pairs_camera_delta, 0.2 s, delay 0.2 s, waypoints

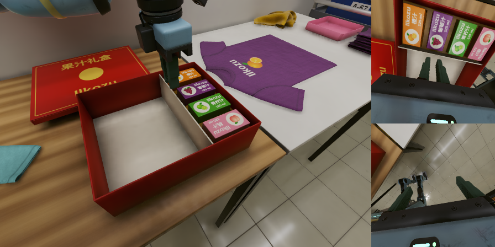R 365 -4 135, 0 66 75, 100 4 -3, 110. L -31 -95 365, 5 64 77, 47 66 -58, 15. Base. Head 3 49. Camera 339, 0 -66 -75

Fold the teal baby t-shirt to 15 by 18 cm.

L: position x=+1 y=+0 z=+0 rotation rx=+0.2 ry=-0.3 rz=-0.2 | base forward=-9 left=+10 turn_left=-0.1
